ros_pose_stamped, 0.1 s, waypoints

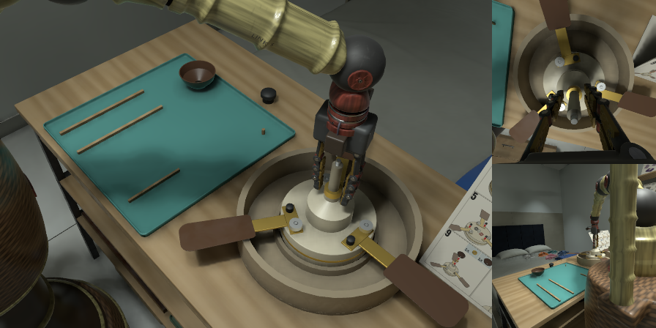R 650 -484 157, 0 0 -100, 40 -91 0, 46. Base. Camera 169 -857 868, 40 54 -74, 79 -61 -1
pose: {position: {x: 0.6503, y: -0.4843, z: 0.1568}, orientation: {x: 0.978, y: 0.207, z: 0.002, w: 0.001}}
gripper: {position: 0.0460}
base: {forward: 0.0000, left: 0.0000, turn_left: 0.000}

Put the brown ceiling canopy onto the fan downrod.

pose: {position: {x: 0.6502, y: -0.4842, z: 0.1693}, orientation: {x: 0.978, y: 0.207, z: 0.002, w: 0.001}}
gripper: {position: 0.0860}
base: {forward: -0.0002, left: 0.0007, turn_left: 0.000}
